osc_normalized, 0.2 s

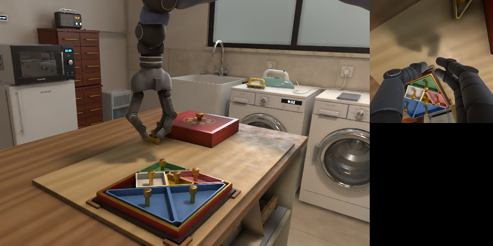R 847 -39 105, -1 0 -100, -55 -84 1, 18, tips 0 -21 177, 15 20 178, -15 19 178. Camera 398 580 352, 47 -84 -28, -87 -49 3

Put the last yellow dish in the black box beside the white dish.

[0.167, -0.246, -0.003, -0.007, 0.005, 0.013, 0.77, 0.000, 0.000, 0.000, 0.000, 0.000, 0.000, 0.000, 0.000, 0.000]
